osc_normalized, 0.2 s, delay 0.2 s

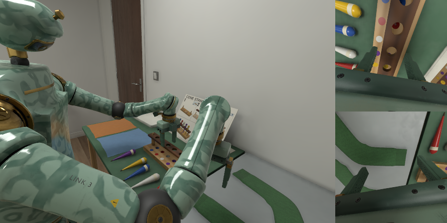R 539 -229 172, -2 0 -100, -56 83 2, 110. L 552 98 112, 0 0 -100, 97 25 0, 60. Base. Camera 264 -565 520, 37 87 -32, 92 -38 2

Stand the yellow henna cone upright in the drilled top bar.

[0.000, 0.000, 0.000, 0.000, 0.000, 0.000, -1.00, -0.078, 0.009, 0.012, 0.017, 0.011, 0.209, -0.04, 0.000, 0.000, 0.000]
